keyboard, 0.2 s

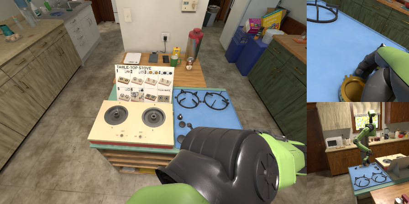R 294 750 337, -4 96 26, 97 -2 24, 73, tips 15 3 124, 24 91 126, 6 91 125, -10 40 66. Base. Head -45 50. Camera 1632, 0 77 64, 100 0 0

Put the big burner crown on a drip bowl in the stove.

> x9 thumb 0 5 0 index 0 -5 1 middle 0 -5 1
